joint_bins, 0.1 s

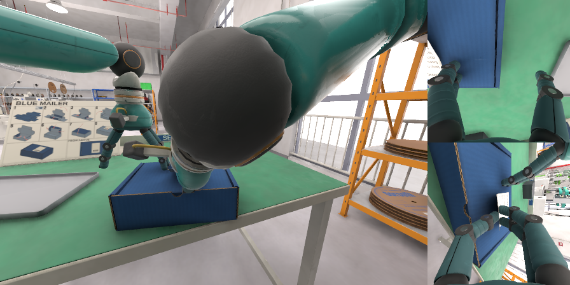R joints 104 37 -101 127 22 -89 125, 480 -2 113, 83 14 -53, 54 -3 84, 0, tips 0 -7 145, 12 7 146, -12 7 146. L joints 94 42 -70 74 85 -91 -41, 570 130 96, 1 5 -100, 4 100 5, 126, tips 0 75 146, 12 -74 147, -12 -75 146. Torso joints 459. Base. Head -9 14. Camera 198 -14 236, 96 -15 -24, -16 -99 0

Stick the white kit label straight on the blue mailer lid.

128 128 128 128 128 128 128 0 128 128 128 128 128 128 128 128 128 131 128 129 129 130 125 129 255 128 128 128 128 128 128 128 128 128 128 128 128 128 128 128
